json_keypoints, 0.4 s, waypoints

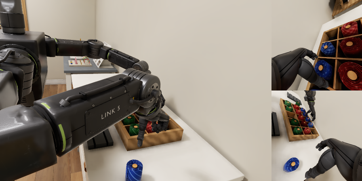R 412 -329 186, 0 0 -100, 83 55 0, 74, tips 12 -4 105, 20 82 105, 6 83 105, -8 34 55, -18 33 50. L 624 41 86, 0 0 -100, -72 70 0, 75, tips 13 4 105, 20 -82 106, 5 -85 106, -8 -34 53, -19 -33 47. Base. Camera 199 -705 488, 36 86 -36, 93 -36 9
{"right": {"points": [412.1, -329.1, 306.2, 373.1, -355.0, 186.1, 451.4, -303.2, 186.2], "thumb": [12.4, -3.8, 104.6], "index": [19.9, 82.5, 105.2], "middle": [5.5, 82.8, 105.1], "ring": [-8.1, 33.9, 55.1], "little": [-17.7, 33.1, 50.0]}, "left": {"points": [623.8, 41.0, 206.3, 589.5, 74.0, 86.4, 657.5, 7.9, 86.2], "thumb": [12.8, 3.8, 104.7], "index": [19.8, -82.2, 105.6], "middle": [5.3, -84.9, 105.5], "ring": [-8.5, -33.7, 53.1], "little": [-18.6, -33.2, 47.5]}, "base": [0.0, 0.0, 0.000]}

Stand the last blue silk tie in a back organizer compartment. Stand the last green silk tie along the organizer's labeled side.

{"right": {"points": [401.3, -323.1, 277.9, 369.4, -357.1, 157.8, 433.4, -288.8, 157.9], "thumb": [12.4, -3.6, 104.1], "index": [19.9, 82.2, 105.8], "middle": [5.5, 82.6, 105.1], "ring": [-8.1, 33.8, 54.5], "little": [-17.5, 33.1, 50.1]}, "left": {"points": [617.4, 121.6, 245.1, 583.2, 154.6, 125.3, 650.9, 88.8, 125.0], "thumb": [12.8, 4.2, 104.7], "index": [19.7, -82.4, 105.6], "middle": [5.2, -83.2, 105.0], "ring": [-8.5, -33.7, 54.6], "little": [-17.7, -33.2, 49.0]}, "base": [0.0, -0.1, 0.000]}
